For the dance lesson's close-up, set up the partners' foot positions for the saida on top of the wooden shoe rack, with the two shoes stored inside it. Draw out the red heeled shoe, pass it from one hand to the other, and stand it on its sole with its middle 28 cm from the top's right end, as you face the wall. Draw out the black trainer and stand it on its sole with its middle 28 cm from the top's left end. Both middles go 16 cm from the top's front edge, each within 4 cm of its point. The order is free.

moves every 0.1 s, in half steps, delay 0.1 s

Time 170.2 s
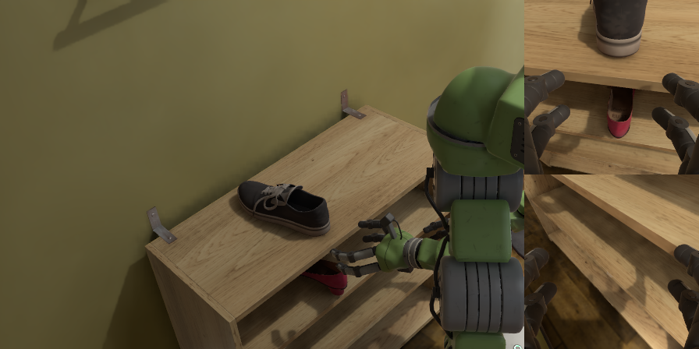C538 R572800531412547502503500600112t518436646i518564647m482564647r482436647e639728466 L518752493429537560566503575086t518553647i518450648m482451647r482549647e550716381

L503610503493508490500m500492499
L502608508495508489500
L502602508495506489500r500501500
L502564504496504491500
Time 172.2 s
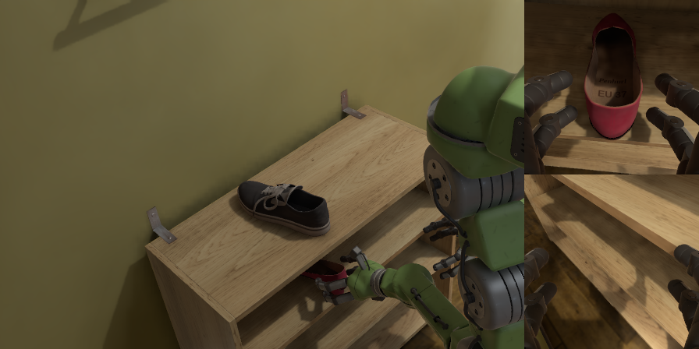C538 R572800531412547502503500600112t518436646i518564647m482564647r482436647e639728466 L507786506439548563572500570072t518545646i518458647m482459646r482542647e564726399

Lt500495500i500505500m500505500r500495500
Lt500495500i500505500m500505500r500495500
Lt500495500i500505500m500505500r500495500
Lt500495500i500505500m500505500r500495500
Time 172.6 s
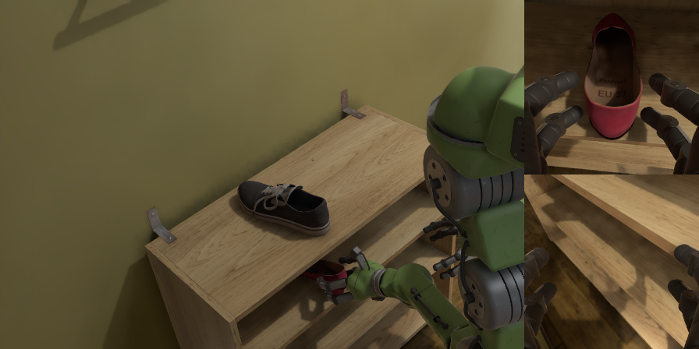C538 R572800531412547502503500600112t518436646i518564647m482564647r482436647e639728466 L507786506439548563572500570059t518539646i518464647m482466646r482536647e564726399

Lt500495500i500505500m500505500r500495500
Lt500495500i500505500m500505500r500495500
Lt500495500i500505500m500505500r500495500
Lt500495500i500505500m500505500r500495500
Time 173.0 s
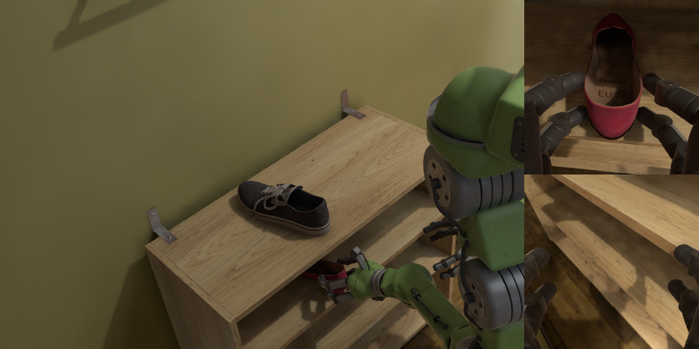C538 R572800531412547502503500600112t518436646i518564647m482564647r482436647e639728466 L507786506439548563572500570048t518533646i518469647m482471646r482531647e564726399

Lt500495500i500500499m500499500r500500499
Lt500495499i500509498m500509498r500491498
Lt500484496i500525492m500525492r500475492
Lt500475490i500539483m500539482r500462484
Lt500472489i500540481m500539481r500460482
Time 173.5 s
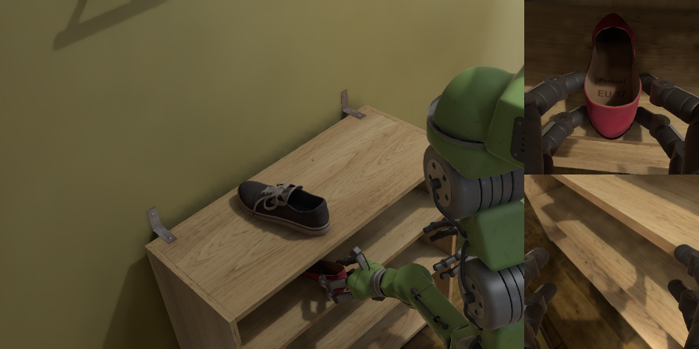C538 R572800531412547502503500600112t518436646i518564647m482564647r482436647e639728466 L507786506439548563572500570041t518529646i518472646m482474646r482528646e564726399

R502498499t500505500i500497500m500497500r500503500 L502498499501502502500i500538482m500537482
R507490490502494499500t500507500i500495500m500495500r500505500 L514492491503508503500i500536483
R510482484504488498500i500495500m500495500r500505500 L530486484509514505500t500475490
R510480484504484498500i500495500m500495500r500505500 L549486477511522506500r500463483
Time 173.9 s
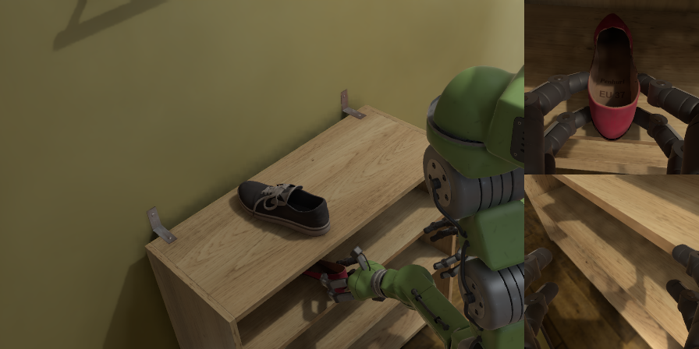C538 R572799530412547501501500600105t518440646i518561647m482561647r482439647e639728466 L508786506440547564573500568035t518527645i518475645m482477645r482526646e564725397

R507480490503484497500i500495500m500495500r500505500 L563488475512530508500
R504480494503484497500t500501500 L565498479509536505500
R501480497503484497500t500502500 L561506489503538503500
R500480500503484497500t500504501i500492501m500492501r500508501 L553508504502540504500
